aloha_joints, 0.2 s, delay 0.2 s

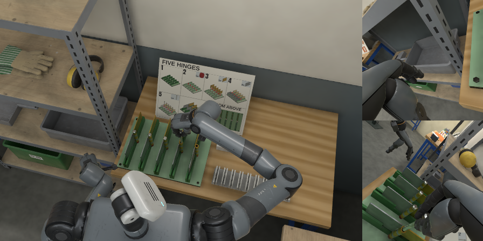R joints 51 60 -52 116 88 -58 -22, 519 -62 194, 3 1 -100, 16 99 1, 0, tips 17 39 123, 24 53 125, 6 55 125, -14 43 56. L joints -26 26 -20 132 -17 -79 60, 385 294 56, 0 0 -100, -82 -57 0, 96, tips 17 13 122, 29 -106 123, 6 -107 125, -18 -107 121. Torso joints 784. Base. Camera -193 -179 1537, 50 8 -86, 11 -99 -3
[-0.459, 0.445, -0.350, 2.302, -0.305, -1.373, 1.046, 1.00, 0.017, 0.013, 0.122, 0.029, -0.106, 0.123, 0.006, -0.107, 0.125, -0.018, -0.107, 0.121, 0.886, 1.042, -0.911, 2.030, 1.536, -1.012, -0.388, 0.00, 0.017, 0.039, 0.123, 0.024, 0.053, 0.125, 0.006, 0.055, 0.125, -0.014, 0.043, 0.056, 0.784, 0.000, 0.000, 0.000]

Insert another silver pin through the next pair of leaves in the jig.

[-0.460, 0.445, -0.351, 2.303, -0.306, -1.373, 1.046, 1.00, 0.017, 0.013, 0.122, 0.029, -0.106, 0.123, 0.006, -0.107, 0.125, -0.018, -0.107, 0.121, 0.872, 1.029, -0.925, 2.019, 1.512, -0.991, -0.396, 0.00, 0.018, 0.045, 0.121, 0.024, 0.050, 0.124, 0.006, 0.051, 0.123, -0.013, 0.043, 0.056, 0.784, 0.000, 0.000, 0.000]
